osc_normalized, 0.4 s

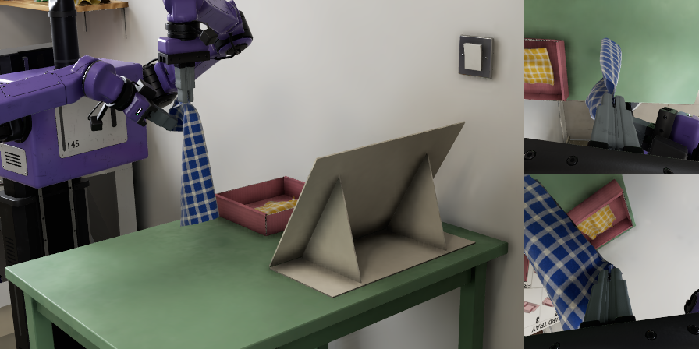R 395 8 275, 11 82 -57, -89 34 31, 2. L 458 4 340, -1 -1 -100, -30 -95 1, 2. Base. Camera 1769 -1172 685, -66 70 -28, 74 68 -3

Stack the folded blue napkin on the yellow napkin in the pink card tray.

[0.023, -0.048, 0.048, -0.118, 0.030, -0.053, 0.99, 0.055, 0.014, 0.008, 0.005, 0.027, 0.276, 1.00, 0.000, 0.000, 0.000]
